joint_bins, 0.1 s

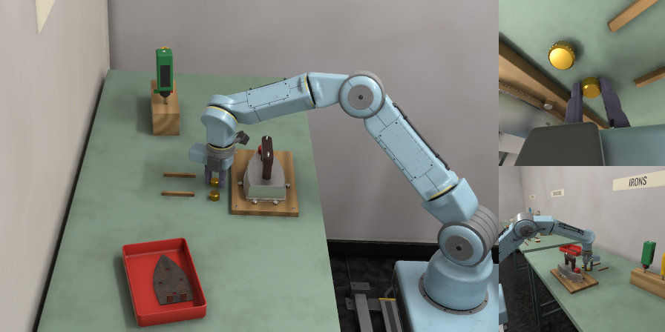R joints 35 45 30 74 -45 81 -92, 633 -197 16, -1 -1 -100, 91 -41 -1, 24. Torso joints 373. Base. Camera 665 1418 1165, -5 -83 -56, -100 2 6

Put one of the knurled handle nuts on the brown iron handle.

131 123 131 128 126 135 109 0 128 128 128 128
